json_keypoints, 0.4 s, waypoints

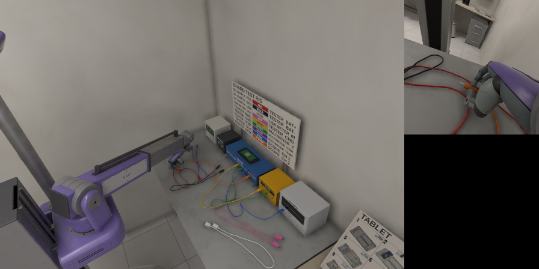R 554 339 12, -9 -28 -96, -95 30 0, 0, tips 18 37 105, 19 56 103, 7 32 71, -8 29 65, -17 31 57. Base. Camera 169 -811 1098, 38 73 -57, 84 -53 -12
{"arm": {"points": [564.2, 372.3, 127.2, 563.4, 336.1, 12.4, 544.3, 342.1, 12.4], "thumb": [17.6, 36.9, 104.8], "index": [19.5, 55.7, 103.1], "middle": [6.9, 32.1, 70.6], "ring": [-7.7, 28.6, 64.8], "little": [-17.1, 30.9, 56.9]}, "base": [0.0, 0.0, 0.000]}

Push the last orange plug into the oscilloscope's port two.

{"arm": {"points": [580.4, 335.8, 189.0, 573.3, 300.2, 74.2, 556.1, 310.5, 73.8], "thumb": [20.7, 58.7, 88.5], "index": [23.6, 38.0, 88.3], "middle": [6.9, 32.0, 70.1], "ring": [-7.8, 29.0, 63.9], "little": [-16.7, 31.0, 57.3]}, "base": [0.0, -0.1, 0.000]}
